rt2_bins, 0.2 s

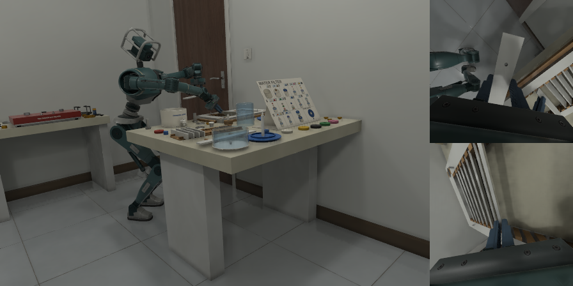R 587 63 792, 50 51 -70, -45 -54 -71, 5. L 400 201 912, 0 0 -100, 99 -14 0, 35. Base. Camera 943 -2128 1055, -18 96 -22, 98 17 -6

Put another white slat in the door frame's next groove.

0 129 129 126 129 130 130 255 128 128 128 128 128 128 255 128 128 128
